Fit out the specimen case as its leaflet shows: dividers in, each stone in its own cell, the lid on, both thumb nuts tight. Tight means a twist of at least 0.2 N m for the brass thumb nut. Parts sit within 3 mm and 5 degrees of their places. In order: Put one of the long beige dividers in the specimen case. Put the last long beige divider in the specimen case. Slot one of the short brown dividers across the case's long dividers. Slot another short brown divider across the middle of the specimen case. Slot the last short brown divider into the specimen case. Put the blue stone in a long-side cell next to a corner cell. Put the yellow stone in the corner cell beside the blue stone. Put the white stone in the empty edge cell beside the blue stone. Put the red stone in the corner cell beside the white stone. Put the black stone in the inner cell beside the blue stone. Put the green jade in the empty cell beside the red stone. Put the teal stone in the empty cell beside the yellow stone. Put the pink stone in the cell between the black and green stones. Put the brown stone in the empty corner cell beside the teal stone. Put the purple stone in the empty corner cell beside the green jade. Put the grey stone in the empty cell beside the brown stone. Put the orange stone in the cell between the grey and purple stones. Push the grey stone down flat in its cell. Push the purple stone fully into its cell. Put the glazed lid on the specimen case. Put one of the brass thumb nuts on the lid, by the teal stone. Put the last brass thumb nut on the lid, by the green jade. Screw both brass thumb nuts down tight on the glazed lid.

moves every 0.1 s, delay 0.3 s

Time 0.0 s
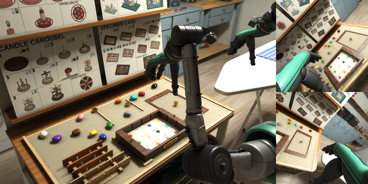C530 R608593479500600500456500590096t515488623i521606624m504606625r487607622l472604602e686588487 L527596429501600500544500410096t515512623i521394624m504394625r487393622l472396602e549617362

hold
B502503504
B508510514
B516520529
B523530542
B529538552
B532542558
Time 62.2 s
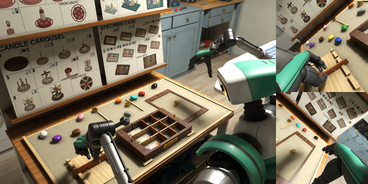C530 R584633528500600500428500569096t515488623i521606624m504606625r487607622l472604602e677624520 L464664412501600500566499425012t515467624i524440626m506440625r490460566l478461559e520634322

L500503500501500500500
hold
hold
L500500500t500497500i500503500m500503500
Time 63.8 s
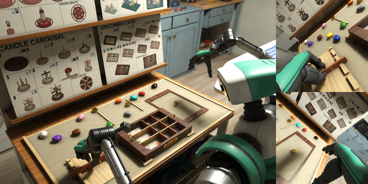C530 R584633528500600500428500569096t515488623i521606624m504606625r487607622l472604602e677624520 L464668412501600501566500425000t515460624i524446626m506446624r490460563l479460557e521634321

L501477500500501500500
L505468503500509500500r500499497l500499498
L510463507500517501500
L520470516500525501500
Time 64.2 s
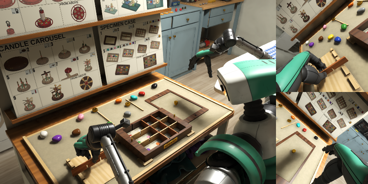C530 R584633528500600500428500569096t515488623i521606624m504606625r487607622l472604602e677624520 L464663412501600501566500425000t515461624i525448626m507446626r490460560l479460554e520634322

L529482523500529501500r500499498l500499498
L534492527500531501500
L536497528500531501500
L537499529500531501500m499507496r500499499
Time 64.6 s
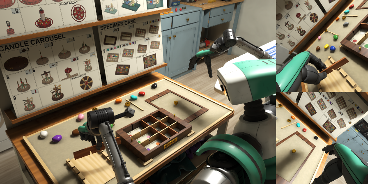C530 R584632528500600500428500569096t515488623i521606624m504606625r487607622l472604602e677624520 L470651417500600501543501410000t515461624i525448626m507446626r490459558l478459553e516635325

L537500529500531501500
L537500529500531501500
L536500528500531501500
L536500528500531501500e481508533
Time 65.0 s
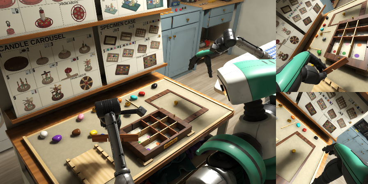C530 R584633528500600500428500569096t515488623i521606624m504606625r487607622l472604602e677624520 L486650428498600501500501400000t515461624i525448626m506447625r490458556l478459551e510638332

L536501528500531501500e482507537
L534504527500530501500
L530509524500527501500
L521513516500521500500
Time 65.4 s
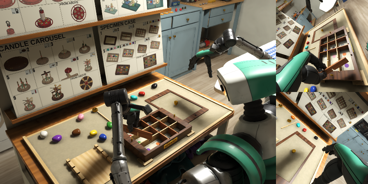C530 R583633528500600500428500569096t515488623i521606624m504606625r487607622l472604602e677624520 L503650441497600502452501412000t515461624i525448626m506447625r490458556l478459551e501643349

L512513508501514500500
L504508503501507500500
hold
L500500500
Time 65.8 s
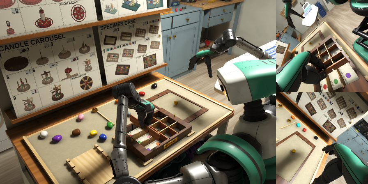C530 R584633528500600500428500569096t515488623i521606624m504606625r487607622l472604602e677624520 L512654448497600503428500430000t515461624i525448626m506447625r490458556l478459551e498646359

L500500500500500500500
hold
L500500500503499499500
L501501500505497499500t503484494i497509496m500507497r499499499
L501502499507497499500
L501502500506497499500
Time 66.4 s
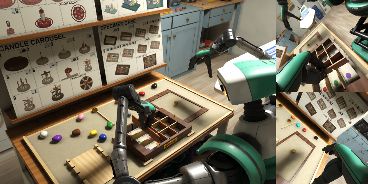C530 R584633528500600500428500569096t515488623i521606624m504606625r487607622l472604602e677624520 L513656448497600504425501433000t515461624i525448626m506447625r490458556l478459551e497647360

L501503500504498499500
L501503500
L500504500501500500500
L500504499
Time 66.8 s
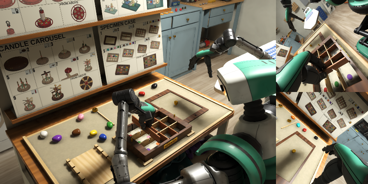C530 R584632528500600500428500569096t515488623i521606624m504606625r487607622l472604602e677624520 L513657449498599513429508430000t515461624i525448626m507446626r490457556l478458551e499648354

L499504498
L499503498
L499502498500501500500
L499501498501501501500
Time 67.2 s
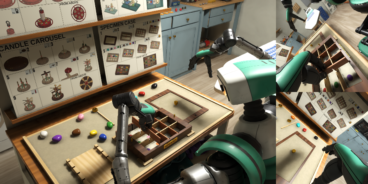C530 R584633528500600500428500569096t515488623i521606624m504606625r487607622l472604602e677624520 L513659449498599514429509430000t515461624i525448626m507446626r490457556l478458551e500649353

hold
L500500499
hold
Lt504484495
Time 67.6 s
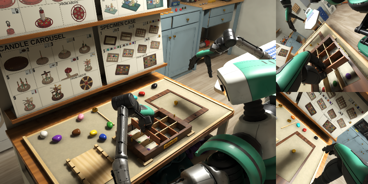C530 R584633528500600500428500569096t515488623i521606624m504606625r487607622l472604602e677624520 L512659448498599515428509431000t515461624i525448626m507447626r490457556l478458551e500649352

hold
L501497500501501501500
L502494501502501502500
L502493502503501502500
L502494502503501502500
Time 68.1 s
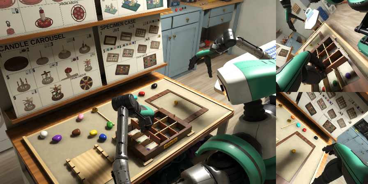C530 R584633528500600500428500569096t515488623i521606624m504606625r487607622l472604602e677624520 L512659448498599515428509431000t516461625i525447626m507446626r490457556l478458551e500649352

L501498501
L500501500
L500504499500500501500
L500504499
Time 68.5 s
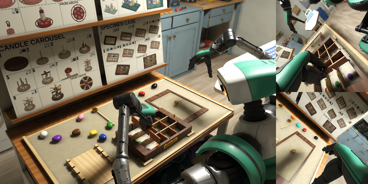C530 R584633528500600500428500569096t515488623i521606624m504606625r487607622l472604602e677624520 L513657449495598519427509433000t516461625i525447626m507446626r490457556l478458551e500648352

L500504499
L499503498
L499502497501501500500
L500502496
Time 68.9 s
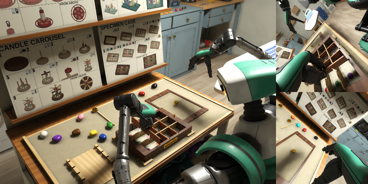C530 R583633528500600500428500569096t515488623i521606624m504606625r487607622l472604602e677624520 L513658449494598519427509433000t516461625i525447626m507446626r490457556l478458551e500649351

hold
hold
L500499500
hold
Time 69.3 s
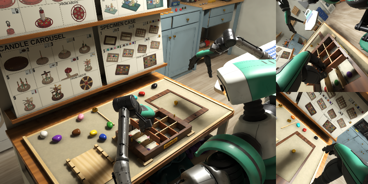C530 R583633528500600500428500569096t515488623i521606624m504606625r487607622l472604602e677624520 L512659448494598520426509433000t516461625i525447626m507447625r490457556l478458551e501649350

hold
L502501499500499500500
L504502498
L503502499499499499500
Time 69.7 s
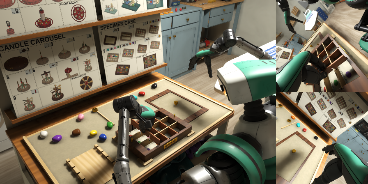C530 R584633528500600500428500569096t515488623i521606624m504606625r487607622l472604602e677624520 L512660448494598520426509433000t516461625i525447626m507447625r490457556l478458551e501649350

L501503500497500498500
L501503500497501498500
L501502500498501498500
L502502500498502499500
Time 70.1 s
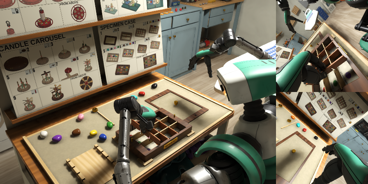C530 R583633528500600500428500569096t515488623i521606624m504606625r487607622l472604602e677624520 L513660448495598519427509432000t515461625i525448626m507447625r490457556l478458551e501649350

L502502501498502499500
hold
hold
hold
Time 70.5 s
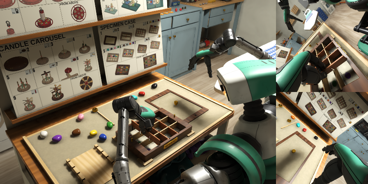C530 R583633528500600500428500569096t515488623i521606624m504606625r487607622l472604602e677624520 L513661448497599516426509433000t515461625i525448626m507447625r490457556l478458551e500650352

L500501499501499500500t505477490i496512495m498509495
L499503500501498500500t505475489i496513495m498510495
L499507500
L500510500i496514494
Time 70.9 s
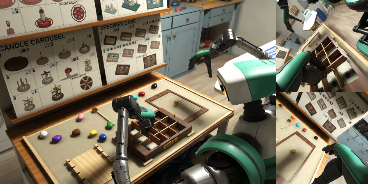C530 R583633528500600500428500569096t515488623i521606624m504606625r487607622l472604602e677624520 L513662448498599515426509433000t516461625i525448626m507447625r490457556l478458551e500650352

L500512500
L500512500
L500509500
L500506500
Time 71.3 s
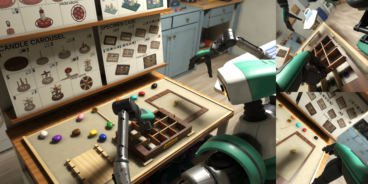C530 R584632528500600500428500569096t515488623i521606624m504606625r487607622l472604602e677624520 L513664448497599516427509432000t516461625i524448626m505447626r490457556l478458551e501650350

L500503500
hold
hold
L500501500t503482493i498510496m500508496
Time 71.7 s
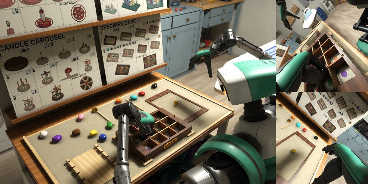C530 R584632528500600500428500569096t515488623i521606624m504606625r487607622l472604602e677624520 L513668448497599516427509432000t515460625i524448626m505447626r490457556l478458551e501651349

L500500500t501494498i499503499m500503499
Lt500501500i500499500m500499500
L500499499t500501500
L500498499t500501500i500498500m500498500e500496499
L500495500t500502500i499498500m500498500
L500488500t500505500i500493500m500494500r500501501l500501501
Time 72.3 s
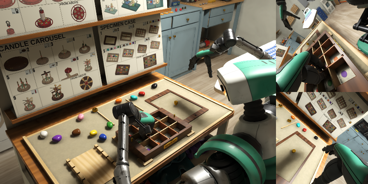C530 R584633528500600500428500569096t515488623i521606624m504606625r487607622l472604602e677624520 L513668448497599516427509432001t515462625i524446626m505446626r490457556l478458551e501651349

L500481500i500494499m500495499r500501502
L500472500t500502499r500502506l501502505
L501467500i500499500m501499500r500501504l501501504
L501471500t500499500l501502504
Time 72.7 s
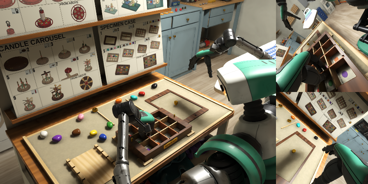C530 R584632528500600500428500569096t515488623i521606624m504606625r487607622l472604602e677624520 L513665448497599516427509432009t515466625i524442626m505442626r490458556l478459551e501649350

L501479500r501502503l501500504
L500489499r501502503
Lr500501503
Ll500500501
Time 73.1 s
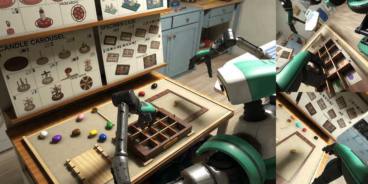C530 R584632528500600500428500569096t515488623i521606624m504606625r487607622l472604602e677624520 L513654448497599516427509432012t515467624i524439626m506439626r490459561l478461556e499648354

L500500500r500499501l500500501
Lr500499502
hold
Lt500501500i500498500m500501499
Lt500511502i500487503m499507494
Lt500527502i499470502m499518475
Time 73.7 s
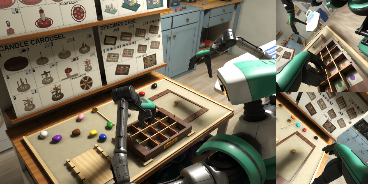C530 R584633528500600500428500569096t515488623i521606624m504606625r487607622l472604602e677624520 L513651448497599516427509432012t515466625i524440626m506439626r490460566l479461560e499647355

Lt500539499i496462499m499517460
Lt500535496i492468495m501508460
Li494482495m501501477
Li495494498m501500491
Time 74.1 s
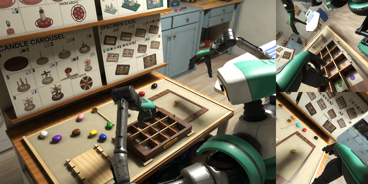C530 R584633528500600500428500569096t515488623i521606624m504606625r487607622l472604602e677624520 L513651448497599516427509432041t515490627i523412628m505457601r490460566l479461560e499647355

Li498497499m500499495
hold
hold
L494500500499494500500t500489502i499505502
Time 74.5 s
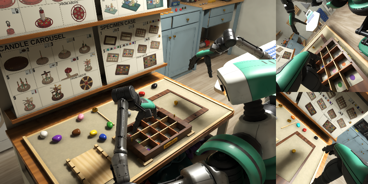C530 R584633528500600500428500569096t515488623i521606624m504606625r487607622l472604602e677624520 L513651448497599516427509432070t515512623i516395624m506458576r490460566l479461560e499647355

L486500501499488499500t500483502i499510502
L477500501499480498500t500483501i500511501
L471500501499475497500t500488500i500512500
L466501501499471497500t500489500i500510500e504493488
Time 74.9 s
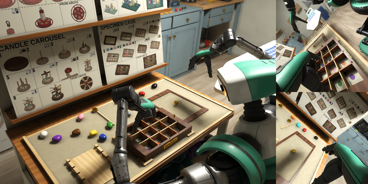C530 R584633528500600500428500569096t515488623i521606624m504606625r487607622l472604602e677624520 L510652448497599515433509427060t515503624i515400625m506456574r490460566l479461560e499647354

L465501502498470497500t500492500i500512500e503493491
L465501502498470497500t500492500i500512500
L465500502499470497500t501490499i501508500m500500499r500500499l500500499
L464501501499469498500t500501500i500501500m500500501r499500500l500501500
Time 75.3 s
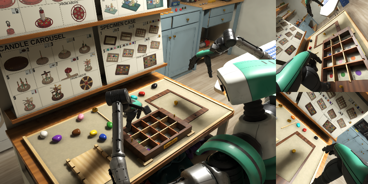C530 R584633528500600500428500569096t515488623i521606624m504606625r487607622l472604602e677624520 L497652449496599511466509406038t515488624i515414626m506456574r490460566l479461560e500645350

L464501501498469498500t501500500i500504500m500500501r500500501
L465504502498470497500t501487498i502518497m500500498r500500499l500500499
L467507502498470497500t500499500i500501500m501500500r500500501l501500500
L471513502498471498500t499502500m500500501
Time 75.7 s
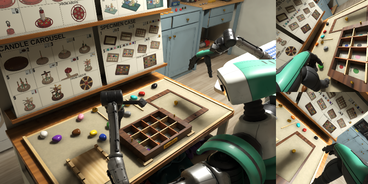C530 R584633528500600500428500569096t515488623i521606624m504606625r487607622l472604602e677624520 L482653450497600506509506401030t515484624i515421626m506456575r490460566l478461560e500644351

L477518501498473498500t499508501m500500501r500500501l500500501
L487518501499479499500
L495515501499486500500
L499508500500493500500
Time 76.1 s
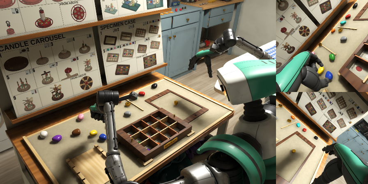C530 R584633528500600500428500569096t515488623i521606624m504606625r487607622l472604602e677624520 L471657451500600503544503410026t515481624i515424625m506456574r490460566l479461559e499644353

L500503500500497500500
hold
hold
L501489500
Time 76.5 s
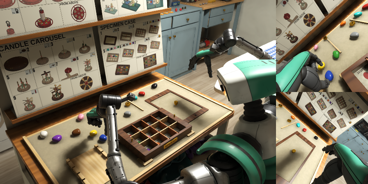C530 R584633528500600500428500569096t515488623i521606624m504606625r487607622l472604602e677624520 L468662451501600502560501420029t515483624i515423626m506456574r490460566l478461560e499646354

L501479498500497500500
L503477491500487500500e499490501
L505484484500477500500e501490496
L505501484500472500500
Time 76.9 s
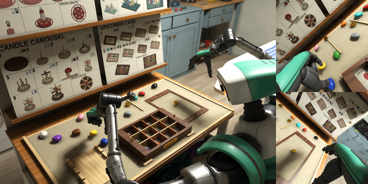C530 R583633528500600500428500569096t515488623i521606624m504606625r487607622l472604602e677624520 L468658451501600502561501421029t515484624i515423626m506456574r490460566l478461560e499645355

L504516488500472500500
L502522493499478500500
L500516497499485500500
L500509500499492500500
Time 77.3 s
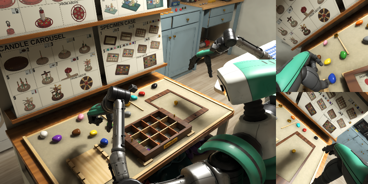C530 R584632528500600500428500569096t515488623i521606624m504606625r487607622l472604602e677624520 L470658445500600502585501447029t515484624i515423626m506456574r490460566l478461560e499643353

hold
hold
hold
L502505498
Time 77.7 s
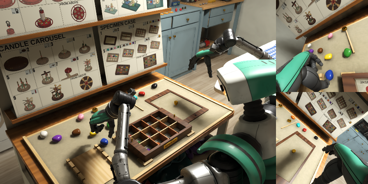C530 R584633528500600500428500569096t515488623i521606624m504606625r487607622l472604602e677624520 L470662445500600501592501460029t515484624i515423626m506456574r490460566l478461560e499644354

L503511497501500500500
L502517497
L501519499
L500516500
L500511500
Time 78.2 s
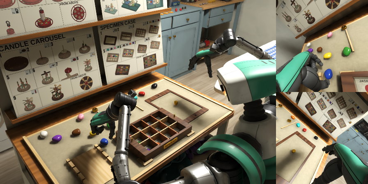C530 R584633528500600500428500569096t515488623i521606624m504606625r487607622l472604602e677624520 L471665444500600501592501460029t515484624i515423626m506456574r490460566l478461560e499645353

L500505500
hold
hold
Lt500496500i500503500
